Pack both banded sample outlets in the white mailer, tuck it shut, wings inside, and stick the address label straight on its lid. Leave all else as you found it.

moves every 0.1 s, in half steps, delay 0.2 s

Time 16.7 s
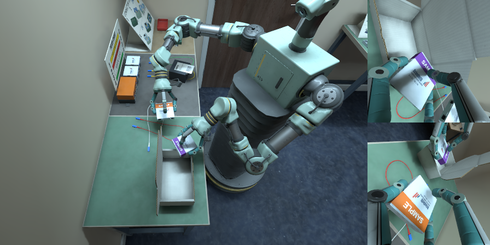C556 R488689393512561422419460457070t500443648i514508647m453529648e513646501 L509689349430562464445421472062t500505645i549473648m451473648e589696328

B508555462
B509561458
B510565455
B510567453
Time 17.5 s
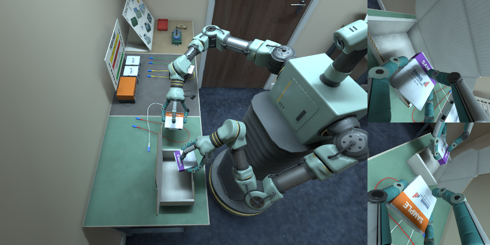C556 R500689378492561421411460478070t500443648i514508647m453529648e552646476 L509689330423562482440421486062t500505645i549473648m451473648e581696290

B509560458
B508554462
B507548467
B506540472
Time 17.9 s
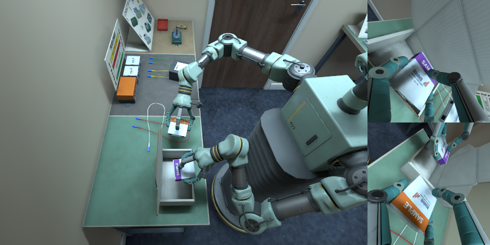C556 R504689369482561423409460490070t500443648i514508647m453529648e568646461 L507689320422562493438421494062t500505645i549473648m451473648e573696272

B504532478
B503523484
R503496505500500500500 B501513491
hold
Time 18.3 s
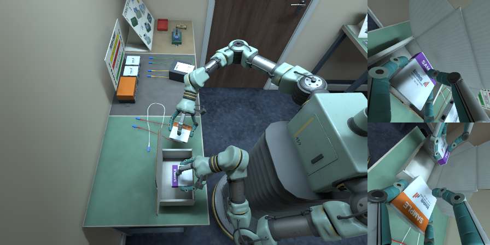C556 R506689363476561425408460497070t500443648i514508647m453529648e576646451 L505689314421562499438421499062t500505645i549473648m451473648e568696263

R503498505
hold
hold
hold
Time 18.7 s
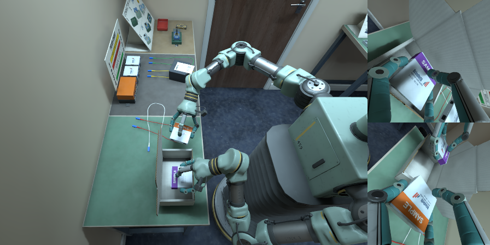C556 R507689363475561425408460498070t500443648i514508647m453529648e577646451 L506689315421562500438421500062t500505645i549473648m451473648e568696262

hold
hold
hold
hold
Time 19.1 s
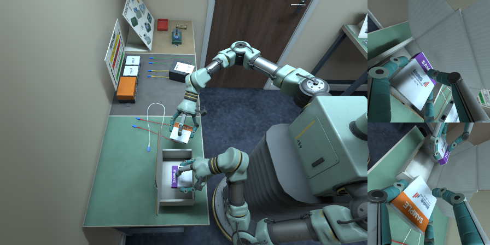C556 R506689363475561425408460498070t500443648i514508647m453529648e577646450 L505689314421562500438421500062t500505645i549473648m451473648e568696262

L497504505500500498500
L492514508501498496500
L482530518500498492500
L474546528500498490500
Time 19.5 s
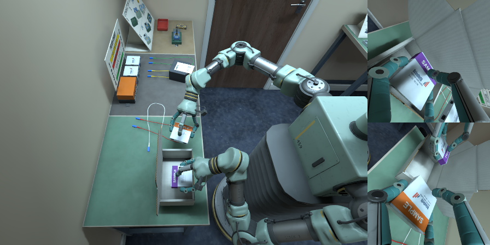C556 R507689363475561425408460498070t500443648i514508647m453529648e577646451 L505690315422562499438422500062t500505645i549473648m451473648e567696262

L469558534501498485500
L468564532501498485500
R503496497 L472568521501498485500
L478572511501500487500
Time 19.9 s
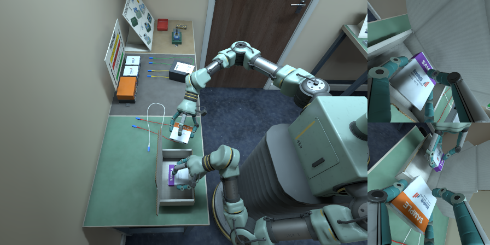C556 R507689363475561425408460498070t500443648i514508647m453529648e577646450 L500698320426568498432426499062t500505645i549473648m451473648e566694265

L482570502502500489500
L487564499500502492500
L493552497
L498538498
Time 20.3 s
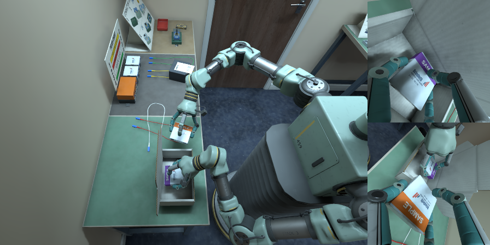C556 R507689363475561425408460498070t500443648i514508647m453529648e577646451 L496711322432573498427432498062t500505645i549473648m451473648e565693264

L500526498502500498500
L502514498
hold
hold
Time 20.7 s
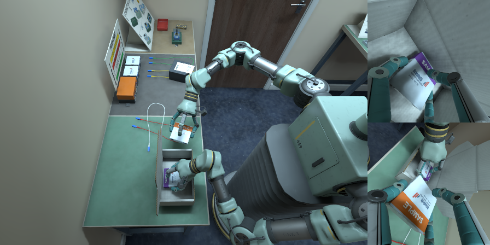C556 R507689363475561425408460498070t500443648i514508647m453529648e577646451 L495718322433574498426433499062t500505645i549473648m451473648e566694263

hold
Li509495500m490494500
Li512493499m486492499
Li515491498m483490497
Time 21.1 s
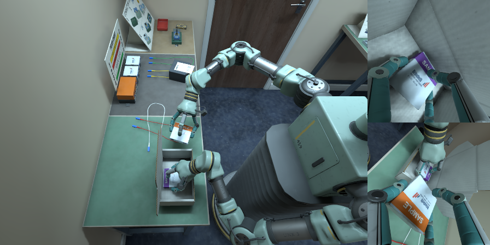C556 R507689363475561425408460498070t500443648i514508647m453529648e577646451 L495719322433574499426433498062t500505645i549473648m451473648e566694263

L502498500t500499500m489493498
Li503497500m495496499
Li499500500m499497500
Li497501501m502498501
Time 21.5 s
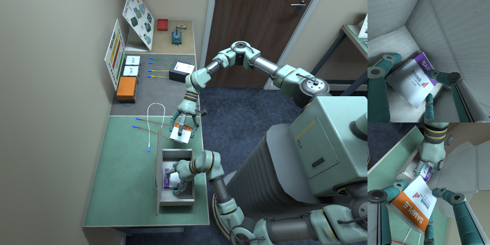C556 R507689363475561425408460498070t500443648i514508647m453529648e577646451 L495719322433574499426433498084t500504645i564465646m436465646e566694263

Li494502501m504498501
Li497501501m506498502
Li499500500m507498501
Lm508499501
L503500495i501499500
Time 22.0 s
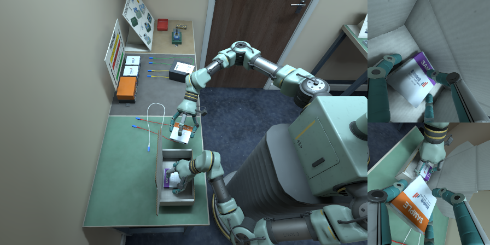C556 R507689363475561425408460498070t500443648i514508647m453529648e577646450 L495718323433575499425433498080t500504645i560466647m438465648e566694263

Lm506499500
Lm502499499
L503494495i501500500m498499499
L503484497498502502500i502499500m493499498
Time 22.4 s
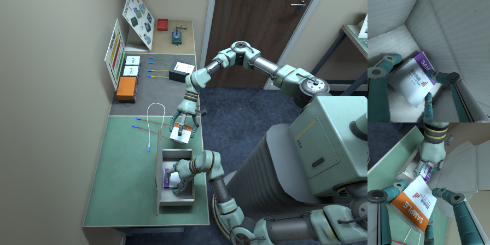C556 R507689363475561425408460498070t500443648i514508647m453529648e577646450 L495718322433575499425433498077t500504645i560466647m443465648e566694263

R501498496500504500500 L505464497499504504500m489499498
R502498489500508500500 L510440498499506506500m495500499
R501498477502518500500 L515420495499508506500i500500499m500500501
R502498465502530500500 L523404491500512508500
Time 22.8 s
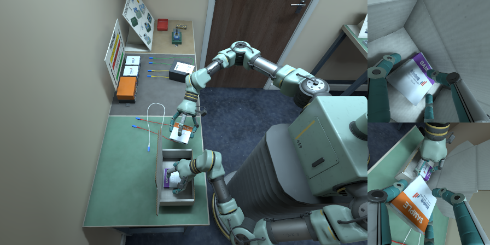C556 R506689362474561426408460500070t500443648i514508647m453529648e577646450 L496714322432573500427432500084t500504645i562465647m435465646e565693263

R502498454502538500500 L529402483500514510500m503500501
R503498448502540500500 L535406472503518512500i500499500
R502498446500542498500e469510472 L538416459503522514500
R502498444500544498500e465532465 L538432440503530514500
